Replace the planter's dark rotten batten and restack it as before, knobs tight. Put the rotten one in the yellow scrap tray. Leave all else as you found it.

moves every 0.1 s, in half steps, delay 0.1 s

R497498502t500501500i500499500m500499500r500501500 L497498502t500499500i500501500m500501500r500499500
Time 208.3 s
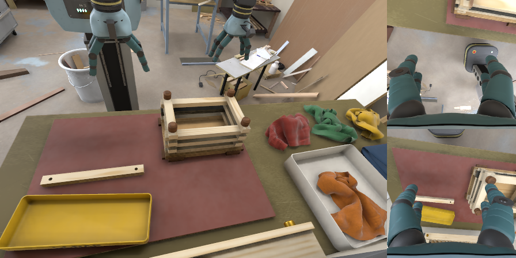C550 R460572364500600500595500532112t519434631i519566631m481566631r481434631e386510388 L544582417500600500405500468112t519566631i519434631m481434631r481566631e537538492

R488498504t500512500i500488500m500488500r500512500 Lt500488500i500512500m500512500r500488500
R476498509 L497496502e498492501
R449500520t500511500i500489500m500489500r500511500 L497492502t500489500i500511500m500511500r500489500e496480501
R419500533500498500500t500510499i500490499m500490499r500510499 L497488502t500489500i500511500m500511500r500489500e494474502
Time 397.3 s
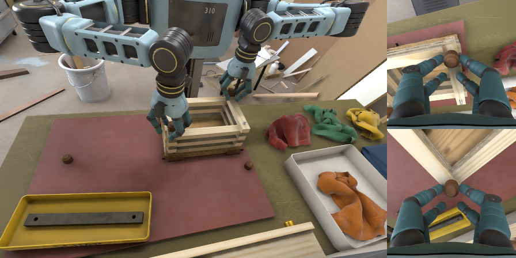C550 R495598335500600500588501452024t518480631i519520631m481518630r481482630e425551364 L546598380500600499600500500023t519519632i519480632m481483631r481517631e618538406

Lt500492497i500512495m500511496r500489496
Rt500504499i500494499m500496499r500504499 Lt500487494i500521491m500519492r500481492
Rt500511497i500484495m500488495r500513495 Lt500484493i500525488m500522489r500478489
Rt500516494i500476490m500480490r500520490 Li500524489m500515492r500485492
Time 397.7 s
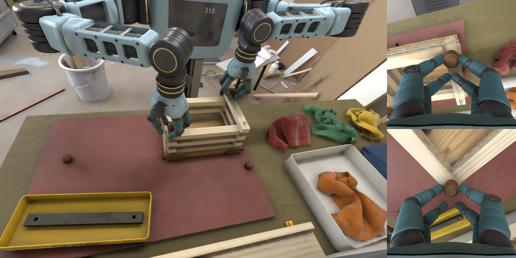C550 R495598335500600500588501452023t518480631i519519631m481514630r481486630e425551364 L546599380500600499600500499019t519517631i519482631m481494627r481506628e618538406

Rt500516494m500482491r500518491 Lt500484494i500525489m500514493r500486493
R497498503498518501500t500517493i500476489m500486493r500513493 L496498501500518500500
R494498506498550501500m500488494 L491498503500548500500
R489498510500586500500t500516494 L485498505502586499500
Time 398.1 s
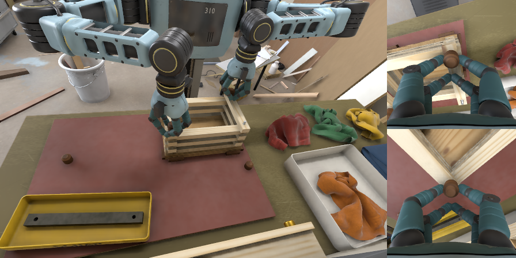C550 R495599335499600500585500447020t518482630i519517631m481506627r481495627e425551364 L546599380500600499600500494018t519517631i519482631m481495627r481506628e618539406

R486498515499614498500 L482498508502614499500
R488498521499630498500t501511497i500483494m500494498r500506498 L481498513500630500500
R491498524500638500500t501513496i500481492m500492497r500508497 L482498517500638500500
R496498527502640499500t501514495i500478491m500490495r500510495e493492504 L486498522500640500500e492508490
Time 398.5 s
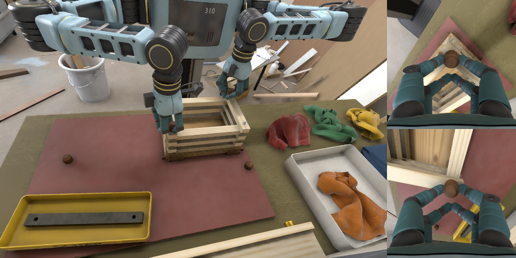C550 R493599337500600499532500405020t518482631i519518631m481506627r481494627e422551365 L543599381500600500573500432018t519517631i519482631m481495628r481506628e616541403

R501498527502640499500t500516494i500475489m500487493r500513493 L489498525500640500500e496508493
R506498525500640500500 L494498525500640500500e499508496
R510498524500640500500 L498498526500640500500e502510499
R515498520500640500500t500515494 L505498526499640498500
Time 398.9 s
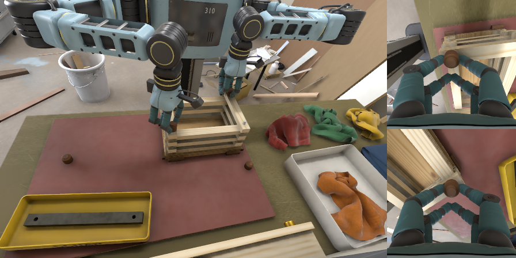C550 R493599341500600500449500414020t518483630i519518631m481506627r481495627e421550366 L541599385500600500496500400018t519517631i519482631m481495628r481506628e616542402

R518498517500640500500 L508498525499640498500
R522498514500640500500 L514498523500640500500
R522498509500640500500 L519498519500640500500
R525498504499640498500 L522498514500640500500
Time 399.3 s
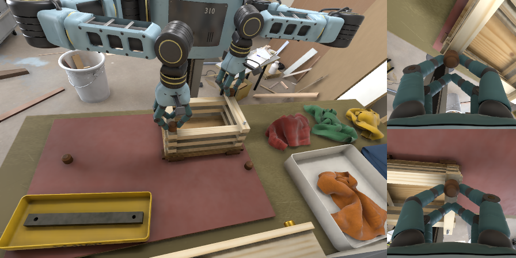C550 R496599343500600500402500482020t518483630i519518631m481506627r481495627e423549365 L543599388500600500422500438018t519517631i519482631m481495628r481506628e617545403

R523498501499640498500e523490492 L522498509499640498500e517510518
R521498495500640500500e523490492 L523498505499640498500
R520498491500640500500e523490492 L523498501500640500500
R517498488500640500500e519494494 L521498495500640500500
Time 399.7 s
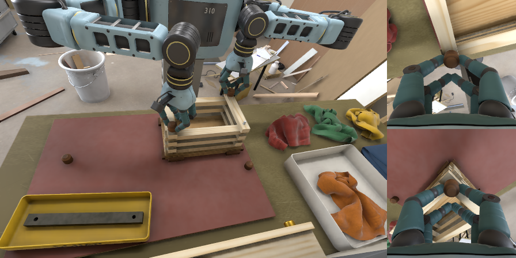C550 R500599342500600500422500563019t518483630i519518631m481506627r481495627e426548364 L547599389501600500402501519018t519517631i519482631m481495628r481506628e620547406

R514498485498640501500e520490495 L520498491500640500500
R509498482498640501500 L516498486500640500500
R504498480498640501500 L513498483500640500500
R497498480499640498500 L508498480500640500500e499510498
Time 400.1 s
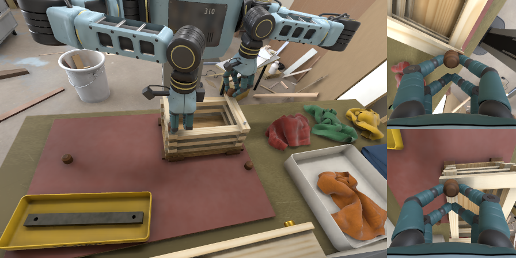C550 R502599339500600500496500600019t518482631i519517631m481506627r481495627e429546363 L550599387500600500450500587018t519517631i519482631m481495628r481506628e623550409

R493498479499642498500 L504498480498640501500e497504497
R488498483499642498500 L497498478498640501500
R484498484500642500500 L491498480500640500500
R480498490500640500500 L487498481500640500500
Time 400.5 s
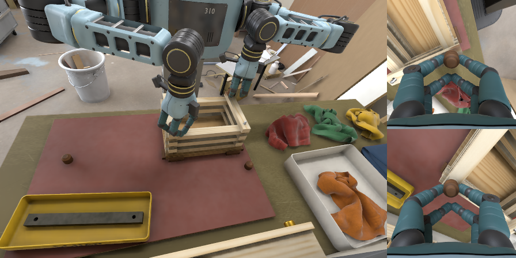C550 R501599336500600500574500568019t518482631i519517631m481506627r481495627e429545363 L551599383500600499533501595018t519517631i519482631m481495628r481506628e623552409

R479498494500640500500 L482498485500640500500
R481498500498610501500 L484498491498610501500e489502485
R488498502500564500500 L489498498498564501500
R494498502
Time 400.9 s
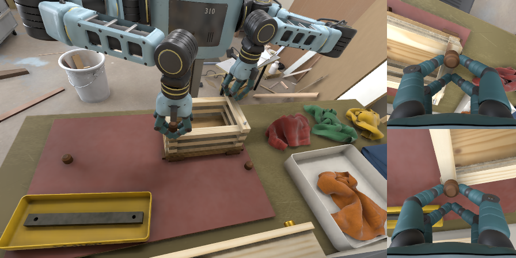C550 R497599334500600500600500498019t518482631i519517631m481506627r481495627e427545364 L548599380500600500589500546018t519517631i519483631m481495628r481506628e620553405

Rt500513495i500479490m500491495r500509495 L497498503500506500500
Rt500508498i500486495m500498499r500502499
Rt500507498i500488496m500500501r500501500
hold
Rm500499500r500501500
hold
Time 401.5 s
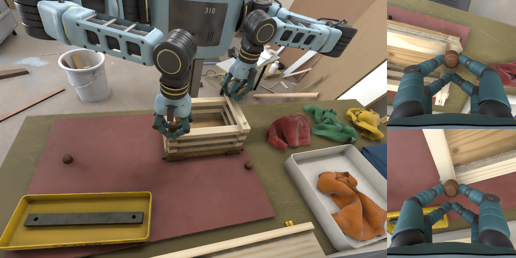C550 R497599334500600500600500493021t518482631i519518631m481507628r481493628e426544364 L548599380500600500591501541018t519517631i519483631m481495628r481506628e620553405

R498496501
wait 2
R499498503t501507498i500488496 Li501524489m500513493r500487493
Rt500503499i500494498m500499499r500501499 Lt500492498i500512496m500506497r500494497
Rt500499500i500501500m500501500r500499500 Lt500501500i500499500m500499500r500501500
Rt500498500i500503500m500503500r500497500 L499498503500498500500t500502500i500498500m500498500r500502500
R499498503500494500500t500496500i500504500m500505501r500495501 L501498502500492500500t500504500i500496500m500496500r500504500
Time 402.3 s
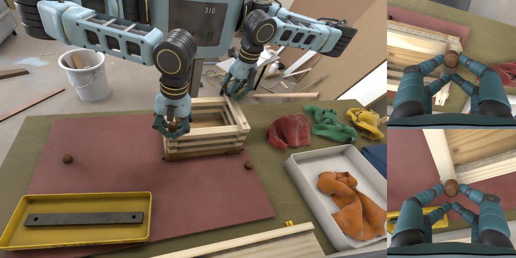C550 R497599334500600500600500493023t518480631i519519631m481508628r481493628e426544364 L548599380500600500591501541021t519519631i519481631m481493628r481507628e620553405

R505498503500468500500t500493500i500507500m500512502r500488502 L503498503500468500500t500507500i500493500m500488502r500512502
R511498502500436500500t500495500i500505500m500513502r500487502 L509500508500436500500t500508499m500486502r500514502
R516500505500400500500t500498500i500502500m500511502r500488502 L513500513500402500500t500503500i500497500m500487503r500513503
R520500508498378501500m500507501 L514500516500378500500m500491502
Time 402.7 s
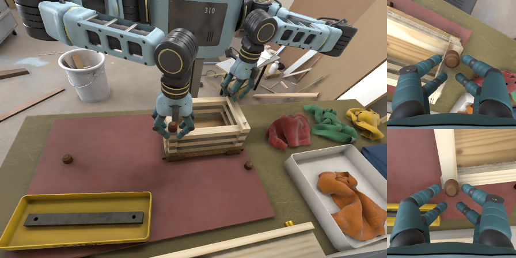C550 R498598334500600500599500517035t518474631i519525631m481518630r481482630e427544364 L549599381500600500579501562035t519526631i519475631m481483630r481517630e621553405

R519500513498366501500m500504501 L511498521500366500500r500505501e512490517
R517498518500362500500r500497501e511502496 L508498523500362500500e509488514
R511498521500360500500m500502500e508500497 L502498525500360500500r500502500e506488511
R508498525500360500500 L498500524500360500500m500499500e504488507
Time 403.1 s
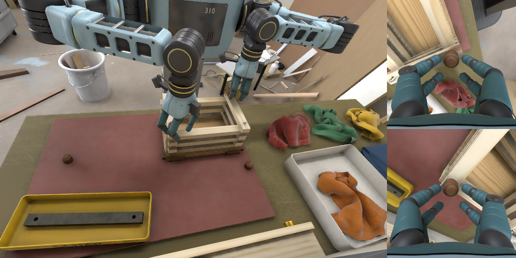C550 R502599336500600500555500583034t518475631i519525631m481523631r481476631e429546363 L551599384500600499509501600034t519525631i519475631m481476631r481524631e623552408

R502498525500360500500m500501500 L491500524500360500500
R498498524500360500500 L486498522500360500500
R491500524500360500500 L483498518500360500500
R489500523500360500500 L480500515500360500500
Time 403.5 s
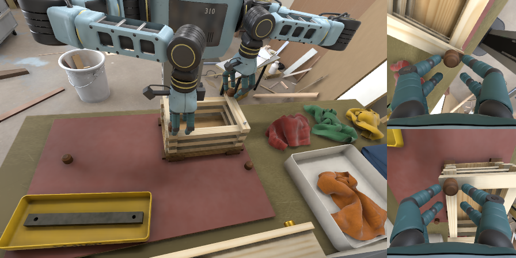C550 R502598340500600500473500596034t518475631i519525631m481524631r481476631e429546363 L550599388500600500431501572034t519525631i519475631m481476631r481524631e623550409

R486500520500360500500 L479500511500360500500
R482500517500360500500e481504506 L477500508500360500500e485484482
R479500511500360500500 L475498502500360500500e483480480
R475498508500360500500 L475498496498360501500e481478481
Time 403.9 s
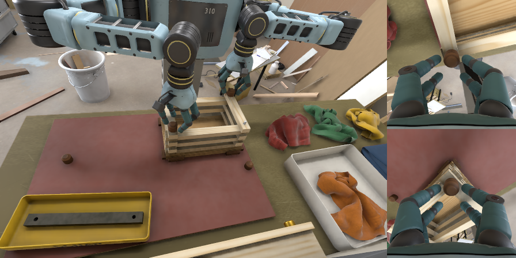C550 R500599343500600500409500542034t518475631i519525631m481524631r481476631e426548364 L546599390501600500400501495034t519525631i519475631m481476631r481524631e620548406

R475498502500360500500 L478498491498360501500
R476498498500360500500 L481498487498360501500
R478500493500360500500 L486500484501360502500
R482500489500360500500 L489500480501360502500
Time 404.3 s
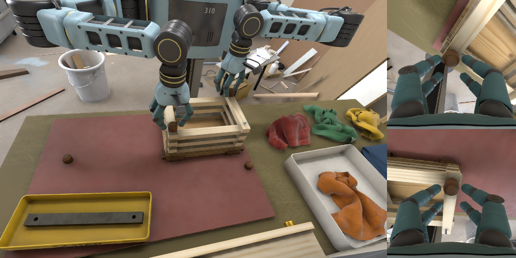C550 R495598343500600500409500459034t518475631i519525631m481524631r481476631e423549365 L542599388500600500439500421034t519525631i519475631m481476631r481524631e617545403

R484500484500360500500 L495500479500360500500e492486494
R488498483500360500500 L499498479500360500500e496482499
R494498481500360500500 L504498480500360500500
R497498480500360500500 L509498482500360500500
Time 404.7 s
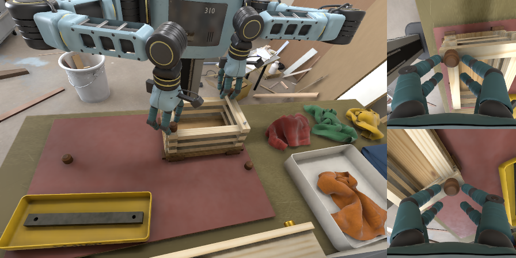C550 R493598340500600500472500404034t518475631i519525631m481524631r481476631e421551366 L541599384500600500520500402034t519525631i519475631m481476631r481524631e615542401

R504500480498360501500e515502493 L514500485500360500500
R508500480498360501500e516500492 L518500485498360501500
R513500483498360501500e520500491 L520500491498360501500
R514498487500368500500e522502490 L520498497500368500500
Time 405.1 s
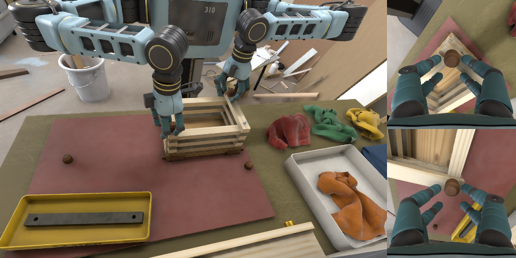C550 R493599336500600500554500416034t518475631i519525631m481524631r481476631e422551365 L544599380500600500587500451034t519525631i519475631m481476631r481524631e616540403

R513498494500408500500e513498496 L515498501500408500500
R506498498500454500500e508498497 L507498502500454500500
L501500502500486500500
hold
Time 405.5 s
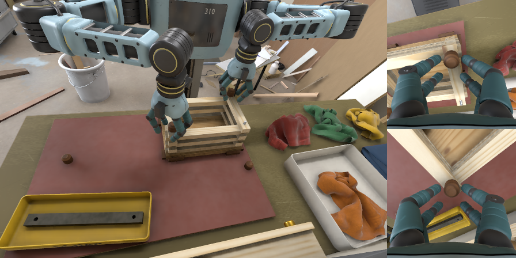C550 R495599335500600500588500453034t518475631i519525631m481524631r481476631e425551364 L546599380500600500600500500034t519525631i519475631m481476631r481524631e618540406

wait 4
R501500502
hold
hold
Rt500511500i500494500m500490500r500506500 Lt500489500i500511500m500505500r500490500
hold
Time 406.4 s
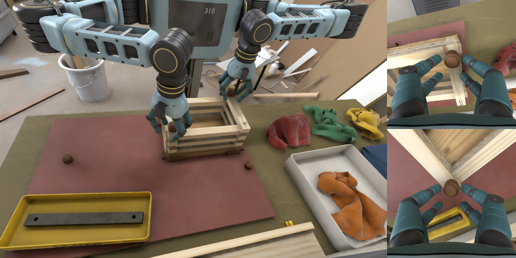C550 R495599335500600500588500453034t518475631i519525631m481524631r481476631e425551364 L546599380500600500600500501034t519525631i519475631m481476631r481524631e618540405

Rt500505500i500494500m500495500r500506500 Lt500495500i500506500m500505500r500495500
Rt500499500i500494500m500495500r500506500 Lt499500499m500505500r500496500
Rt500504499i500495499m500496499r500504499 Li500501499m500505500
Rt500512496i500486495m500487495r500513495 Lt500497499i500503499m500503500r500499500
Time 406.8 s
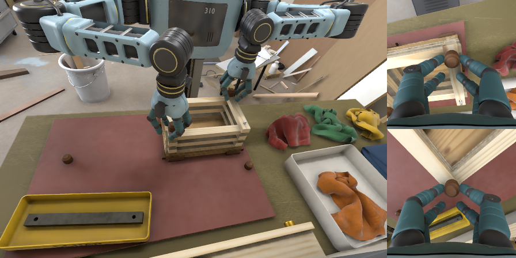C550 R495599335500600500588500453023t518481632i519520632m481517631r481482631e425551364 L546599380500600500600500501023t519520632i519481632m481481631r481517631e618540406

Rt500518493i500479491m500480491r500520491 Lt500491498i500512496m500508497r500492497
Rt500519492i500476489m500480490r500520490 Lt500485495i500521492m500516493r500483493
Ri500475489r500514493 Lt500481493i500527488m500521490r500478489
Li500526488m500516492
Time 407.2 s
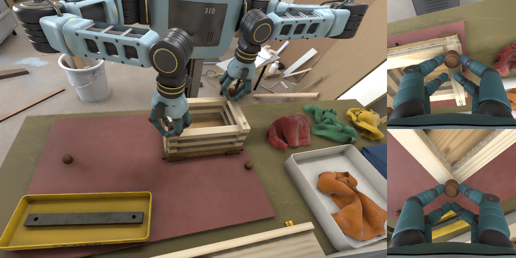C550 R495599335500600500588500453019t518483631i519518631m481505627r481493627e425551364 L546599380500600500600500501020t519519631i519482631m481489629r481510629e618540406

R499498504500516500500 L498498501500516500500t500482493i500526488r500488493
R494498506500546500500 L492498503500546500500
R489498510500582500500 L487498504500582500500
R486498515500612500500 L482498508500612500500e489502485
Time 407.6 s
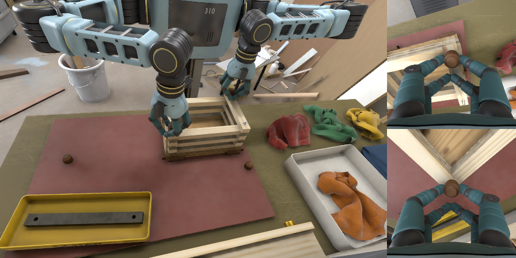C550 R495599335500600500583500445019t518483631i519518631m481505627r481493627e425551364 L546599380499600500600500491019t519518631i519483631m481493627r481505627e618540405

R488498521500630500500 L480498511499630498500
R491498524500638500500 L480498517499638498500
R496498525500640500500 L484498520500640500500
R500498525500640500500 L489498523500640500500
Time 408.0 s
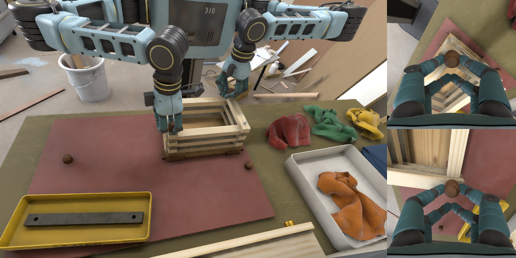C550 R493599338500600500525500403019t518483631i519518631m481505627r481493627e422551365 L543599381500600500568500426019t519518631i519483631m481493627r481505627e616541402

R505498526500640500500e500494500 L494498525500640500500
R508498525500640500500e502492499 L498498526500640500500
R513498521499640498500e508492497 L502498525500640500500
R517498518499640498500e511492496 L508498525500640500500
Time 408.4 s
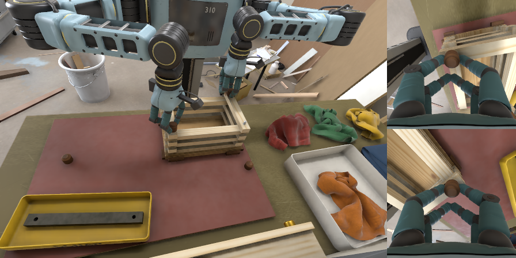C550 R494599342499600500443500418019t518484631i519518631m481505627r481493627e421550366 L541599385500600500488500401019t519518631i519483631m481493627r481505627e616543401

R522498514499642498500i500474488e517490494 L513498521500640500500
R522498509502642499500 L517498518499640498500e518512515
R523496505500640500500 L520498514499640498500e518512517
R523496501500640500500 L520498510500640500500e519510519
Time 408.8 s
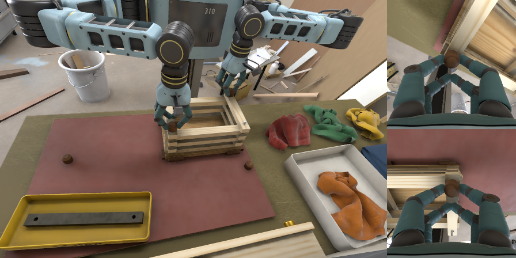C550 R497599343500600500400500490019t518484631i519518631m481505627r481493627e424549365 L543599388500600500417500444019t519518631i519483631m481493627r481505627e618546403

R522498497499640498500 L521498506500642500500e517510520
R521498493499640498500 L522498501500642500500
R517498488499640498500 L522498497500642500500
R514496485500640500500 L520498491500640500500
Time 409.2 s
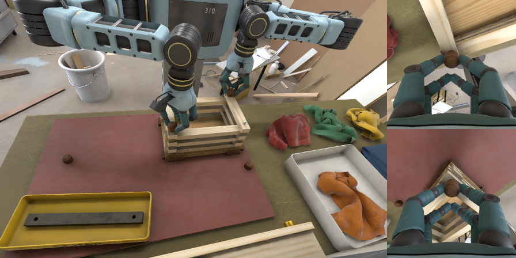C550 R501599342500600500428500569019t518483631i519518631m481505627r481493627e427547364 L547599389500600500404500527019t519518631i519482632m481493627r481505627e621548407

R509496484500640500500 L517498488500640500500
R504498482498640501500 L514498485500640500500e504510505
R500498481498642501500 L506498481500640500500e502506499
R494496483498642501500 L502498480498640501500e496508495
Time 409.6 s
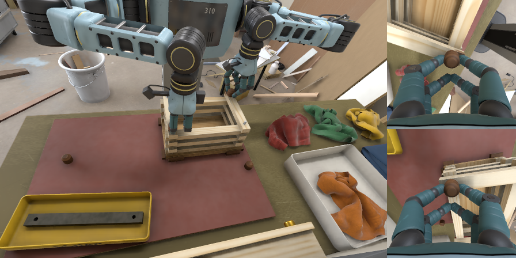C550 R502599339500600500505500600019t518483631i519518631m481505627r481493627e430546363 L550599387500600500457500590019t519518631i519483632m481493627r481505627e623551409

R490496484499642498500 L497500480498642501500e495510491
R487496486497640499500 L493500479500642500500e491506486
R482496489498640501500 L488498483499642498500
R479498494500640500500 L485498486500640500500
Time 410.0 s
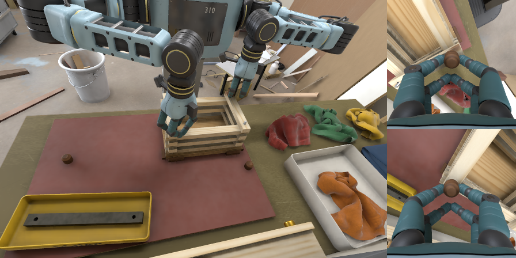C550 R500599335500600500579500561019t518483631i519518631m481505627r481493627e429545363 L550599383500600499541501591019t519518631i519483631m481493627r481505627e622552408

R482498498500616500500 L484498491500614500500
R490496501500570500500 L490498495500568500500
Li499527487
R501496502500508500500
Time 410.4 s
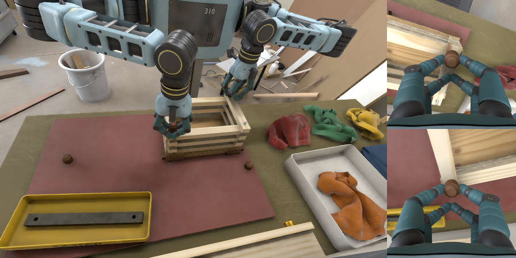C550 R497599334500600500600500496019t518483631i519518631m481505627r481493627e427545364 L548599380500600500590500543019t519518631i519483631m481493627r481505627e620553405

L499498503
L499498503500500500500
hold
R501496502500498500500t500509497i500487495m500494497r500506497 Lt500491497i499514495m500506497r500494497
Rt500499500i500501500m500499500r500499500 Lt500501500i500499500m500501500r500501500
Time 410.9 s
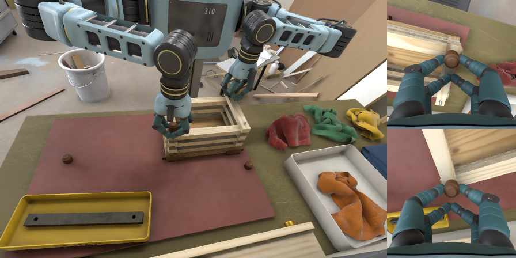C550 R497599334500600500600500492019t518483631i519518631m481505627r481493627e427545364 L548599380500600500592500540019t519518631i519483631m481493627r481505627e620553405

Rt500498500i500502500m500502500r500498500 L499498503500498500500t500502500i500498500m500498500r500502500
R501498502500498500500t500496500i500504500m500504500r500496500 Lt500504500i500496500m500496500r500504500
R503498501500480500500t500493500i500507500m500512502r500490502 L503500503500480500500t500507500i500493500m500489502r500511502
R507498502500452500500t500493500m500514503r500488503 L508500506500452500500m500487503r500514503
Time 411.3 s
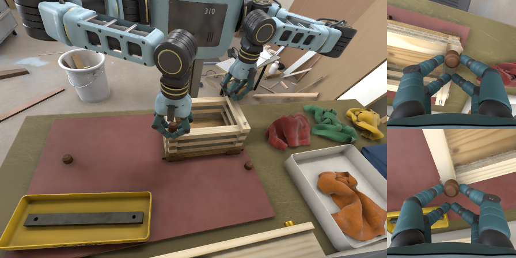C550 R497599334500600500600500493025t518480631i519520631m481507627r481491628e427545364 L548599380500600500591500541024t519521631i519480632m481492627r481507627e620553405

R514500504500416500500t500497500i500503500m500514503r500488503 L512500511500416500500t500502500i500496500m500488503r500513503
R520500508500388500500m500510502r500492502e517502494 L514500516500386500500i500499499m500491502r500509502e513492514
R519500513500368500500r500495501e515502495 L513498519498368501500r500506501e514488516
R518498515500360500500e513502496 L510498522498360501500e514490516
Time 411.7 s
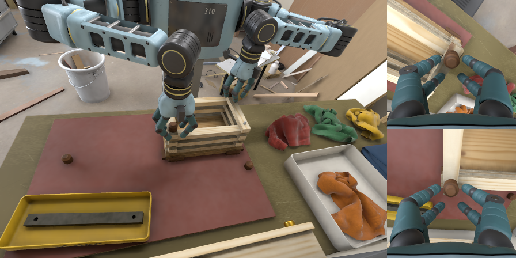C550 R499599335500600500594500535035t518474631i519525631m481521630r481479630e428545363 L550599382500600500566500575034t519526631i519475632m481479630r481521630e621553407

R513498521500358500500m500502501 L504498524500360500500e508490512
R510498522500358500500r500498501 L498500526500358500500
R504500524500360500500 L494500525500358500500
R499500523500360500500r500499500 L489498523500358500500m500499500
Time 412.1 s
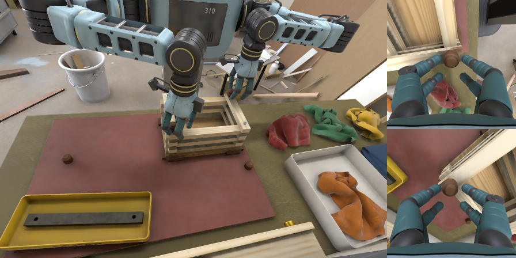C550 R502599338500600500534500594034t518475631i519525631m481524631r481476631e430546363 L551599385500600499486501599033t519525631i519475631m481476631r481524631e623551409

R494500525500358500500 L484498520501358502500
R491498524500358500500 L480498517501358502500e490486489
R486498522500358500500 L479500511500358500500e489482485
R483500518500358500500 L477500508500358500500
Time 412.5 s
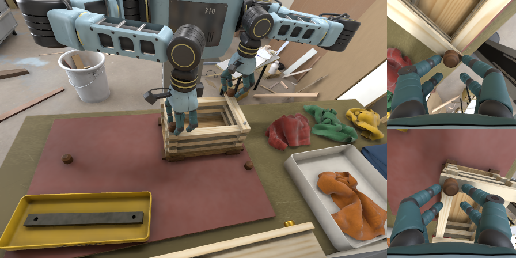C550 R502599342500600500450500587034t518475631i519525631m481524631r481476631e428548363 L549599389500600500415500553033t519525631i519475631m481476631r481524631e622550408

R477500514500358500500 L475500502500358500500
R475500508500358500500 L476498498500358500500
R475498502500358500500e480500509 L478498493500358500500
R477498499500358500500 L480498490498358501500e482480485
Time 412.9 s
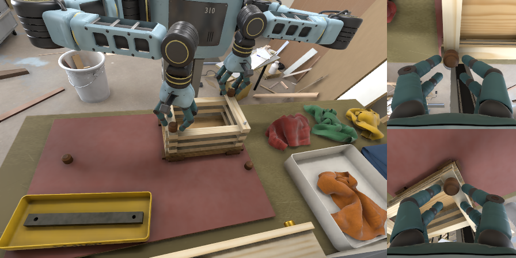C550 R498599344500600500402500518034t518475631i519525631m481524631r481476631e425549364 L545599389500600500405500469033t519525631i519475631m481476631r481524631e619547404

R479498494500358500500 L484500484498358501500
R482498489500360500500 L489498480498358501500
R485500488500384500500 L494500483500384500500
R491500492500430500500 L497500491500430500500
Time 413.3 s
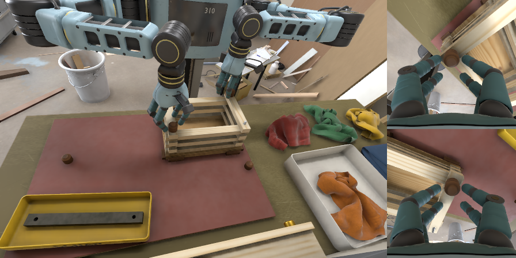C550 R495599343500600500423500436034t518475631i519525631m481524631r481476631e422549366 L542599386500600500462500407033t519525631i519475631m481476631r481524631e616544402

hold
hold
hold
hold
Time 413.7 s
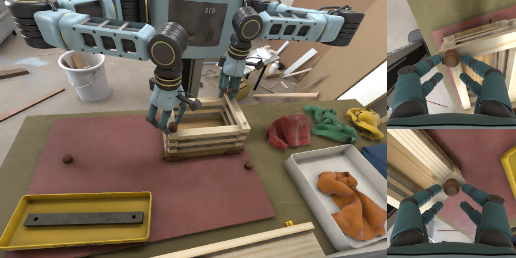C550 R493599342500600500446500416034t518475631i519525631m481524631r481476631e421550366 L541599385500600500492500400033t519525631i519475631m481476631r481524631e616543401

Rt501511500i500494500m500494500r500510500 L501498502t500489499i500510500m500510500r500490500
Lt500494499i500507499m500507499r500493499
Rt500506500i500494500r500505500 Lt500496500i500503500m500503500r500497500
Ri500494500m500494500r500504500 Lm500504500r500496500
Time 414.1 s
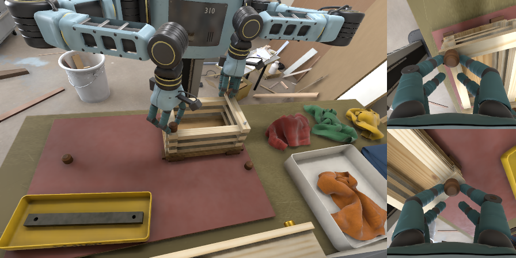C550 R494599342500600500446500416023t519482632i519521632m481520631r481483631e421550366 L541599385500600500492500400023t519519631i519480631m481482631r481518630e616543401

Rt500505498i500493498m500495498r500505498 Lr500497501
Rt500514495i500482493m500483493r500517493
Rt500521491i500472486m500474487r500526487 Lt500494498i500507498m500505498r500495498
Rt500523489i500469483m500474485r500526485 Lt500486495i500519493m500516493r500484493
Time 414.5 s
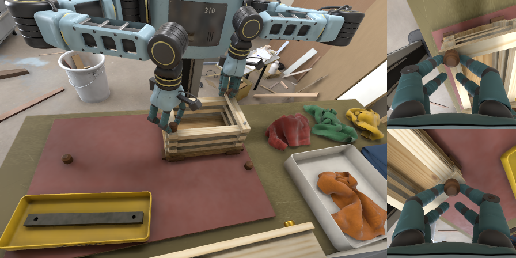C550 R494599342500600500446500416020t519483631i519519631m481510628r481492628e421550366 L541599385500600500492500400024t519520631i519480631m481484631r481515631e616543401

Rt500523489i500468483m500481489r500519489 Lt500480491i500530486m500526486r500474485
Rt500522490i500470484m500483490r500517490 Lt500480491i500530485m500524487r500476486
R501496504500516500500i500470485m500483491 L500498506500516500500t500479490i500531484m500519489
R504496507500542500500t500521491m500484491 L501498510500542500500t500479491r500482490
